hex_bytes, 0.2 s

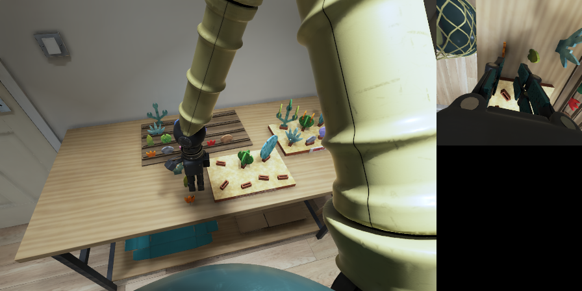R -76 608 425, 0 100 0, -11 0 99, 30. Base. Camera 701, 0 71 70, 100 0 0

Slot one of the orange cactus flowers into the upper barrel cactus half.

93A7568777FE805710BAF800800800
